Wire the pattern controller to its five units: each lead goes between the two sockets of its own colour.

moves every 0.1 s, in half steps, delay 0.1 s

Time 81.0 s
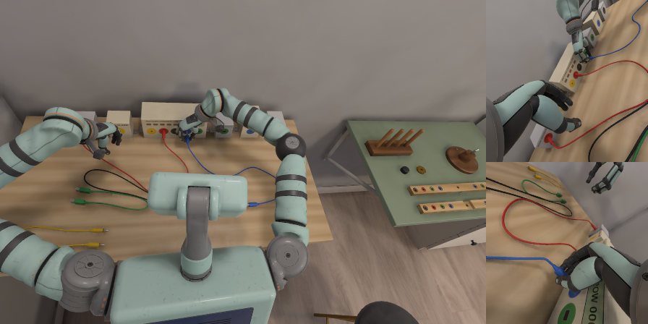C554 R486701410501600500403501477009t513528604i518550605m503550605e566651373 L435675372500600500466500406026t513480605i518441605m503441606e377659304

R500496511
R500498513
R502498512
hold
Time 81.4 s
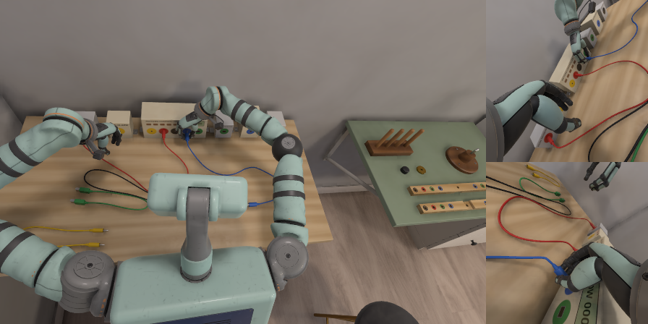C554 R486701412500600500403500477009t514529604i518550605m503550605e563652373 L435675372500600500466500406026t513480605i518441605m503441606e377659304

hold
R503496501
hold
Rt500516494i499489496m500493497
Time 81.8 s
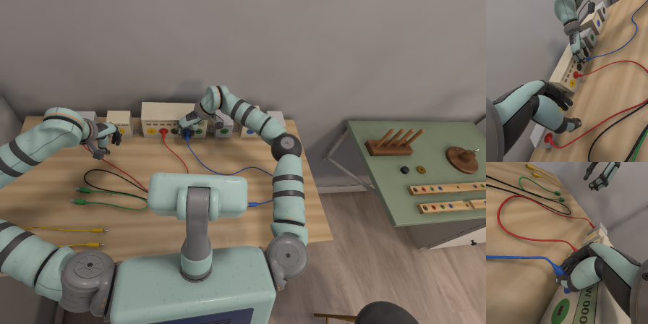C554 R485701412500600500403500477009t514529604i518550605m503550605e563653373 L435675372500600500466500406026t513480605i518441605m503441606e377659304

Rt500505499i500496499m500498499
Rt500499500i500501500m500501500
Rt500499500i500501500m500501500
Rt500499500i500502500m500502500
Rt499498500i500502500m500502500
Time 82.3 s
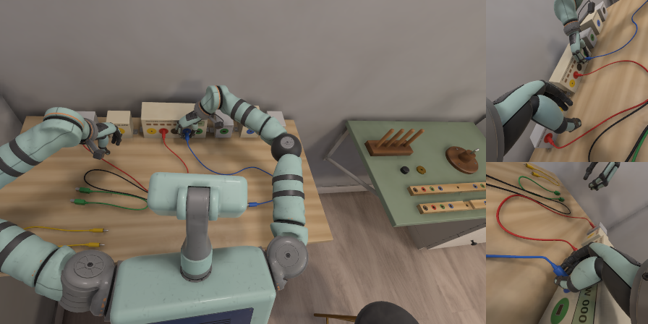C554 R485701413500600500403501477013t514526604i518552606m503552605e563653373 L435675372500600500466500406026t513480605i518441605m503441606e377659304

Rt499495500i500505500m500505500
Ri500504500
Rt499497500i500502500
hold
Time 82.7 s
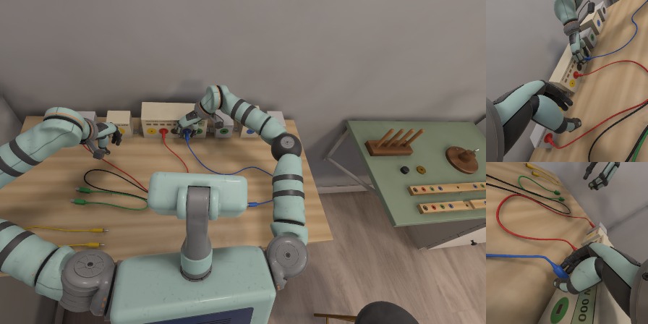C554 R486701413500600500403501477022t513522605i518557606m503556605e563652373 L435675372500600500466500406026t513480605i518441605m503441606e377659304

hold
R504498494500506500500
R505498490500516500500
R505496483500526500500
R506496481500532500500e525478493
